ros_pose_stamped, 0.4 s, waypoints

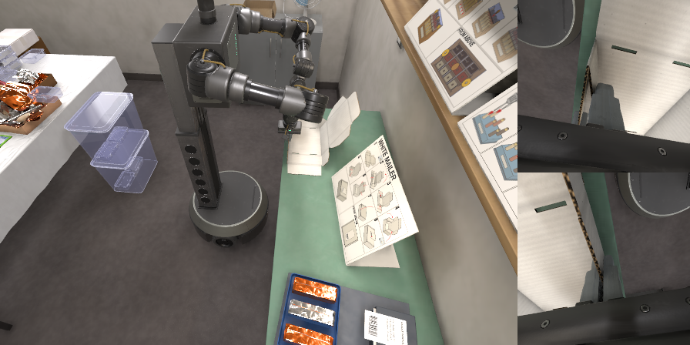R 386 -34 36, 1 25 -97, -100 3 0, 2. L 413 61 56, 0 -26 -97, 100 -3 0, 0. Base. Camera 339 -1091 978, -7 65 -75, 100 8 -2
right_pose: {position: {x: 0.3864, y: -0.0335, z: 0.0361}, orientation: {x: -0.691, y: 0.712, z: 0.085, w: 0.090}}
right_gripper: {position: 0.0024}
left_pose: {position: {x: 0.4128, y: 0.0609, z: 0.0564}, orientation: {x: 0.710, y: 0.691, z: -0.093, w: 0.092}}
left_gripper: {position: 0.0000}
base: {forward: 0.0000, left: 0.0000, turn_left: 0.000}

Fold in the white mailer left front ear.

right_pose: {position: {x: 0.3862, y: -0.0321, z: 0.0351}, orientation: {x: -0.692, y: 0.712, z: 0.083, w: 0.086}}
right_gripper: {position: 0.0003}
left_pose: {position: {x: 0.4265, y: 0.0836, z: 0.0563}, orientation: {x: 0.710, y: 0.692, z: -0.094, w: 0.093}}
left_gripper: {position: 0.0005}
base: {forward: 0.0002, left: 0.0000, turn_left: 0.000}
